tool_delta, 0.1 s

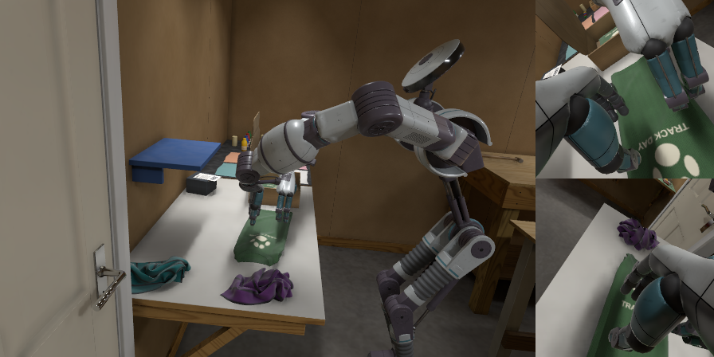R 110 579 1322, 1 100 0, -22 0 -98, 59, tips 21 18 153, 30 98 154, 5 98 155. L -9 579 1286, -1 100 0, -6 0 -100, 60, tips 21 -18 153, 30 -98 155, 6 -98 155. Base. Camera 1509, 2 32 95, 100 -7 0

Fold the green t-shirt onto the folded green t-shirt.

R498518520499499495501t500500500i500500500m500500500 L496481524500500507501t500500500i500500500m500500500 B500500500
